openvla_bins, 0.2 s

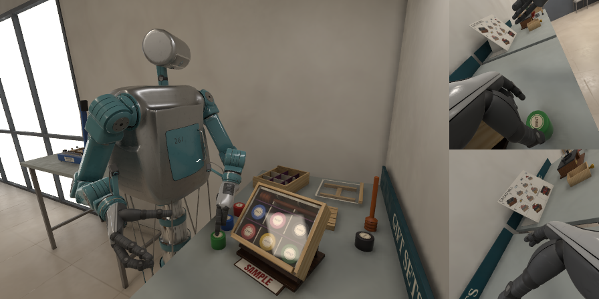R -141 180 485, 99 13 -6, -12 51 -85, 96, tips 15 -12 123, 21 106 124, 4 106 125. L -21 239 729, -21 95 23, 2 -24 97, 46, tips 15 -4 125, 15 -87 126, 6 -44 75. Base. Camera 499, -5 -96 -26

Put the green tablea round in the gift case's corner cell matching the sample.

128 128 128 128 128 128 255 128 128 128 128 128 128 128 128 128 127 129 128 128 128 128 115 128 126 128 128 126 128 128 128 128 128 128 128
